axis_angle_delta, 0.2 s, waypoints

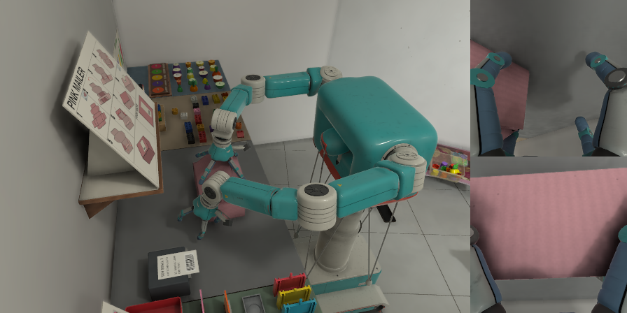R 543 -13 905, 10 0 -99, 72 69 7, 126, tips 0 -101 103, 105 0 99, 0 102 103, -101 0 104. L 636 133 834, 29 -25 -92, 6 97 -24, 110, tips 0 61 123, 62 0 123, 0 -62 123, -61 0 123. Base. Camera 659 878 1721, -15 -75 -64, -98 19 0

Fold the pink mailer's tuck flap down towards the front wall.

right position: 1.0 0.0 0.2; rotation: 0.05 -1.00 -0.05 9.2; thumb: 0.0 0.0 0.0; index: 0.2 0.0 -0.5; middle: 0.0 0.0 0.0; ring: 0.0 0.0 0.0
left position: -0.1 -0.1 0.0; rotation: 0.12 -0.18 -0.98 0.4; gripper: 11.0; index: 0.0 0.0 0.0; middle: 0.0 -0.1 0.0; ring: 0.0 0.0 0.0
base: 0.0 0.0 0.0
